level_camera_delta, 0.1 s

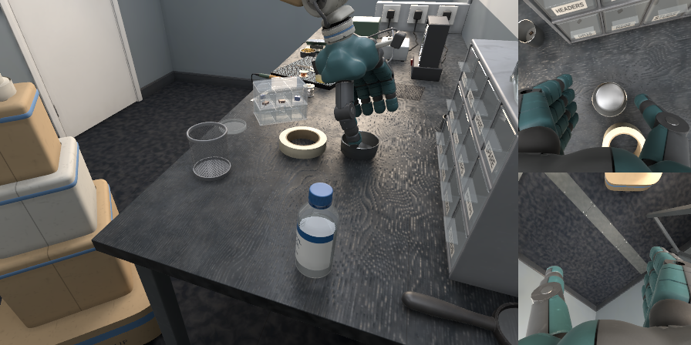R -634 105 43, 0 100 0, 92 0 40, 156, tips 0 -96 181, 43 93 184, 14 93 184, -14 93 184, -43 93 184. L 220 320 646, 37 92 -12, -51 9 -86, 115, tips 0 72 180, 43 -69 184, 14 -69 184, -14 -69 184, -43 -69 184. Camera 402, -2 58 82, 100 3 0

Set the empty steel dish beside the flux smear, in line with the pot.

R500500500 L500506500500500500501t500501500i500500500m500500500r500500500l500500500
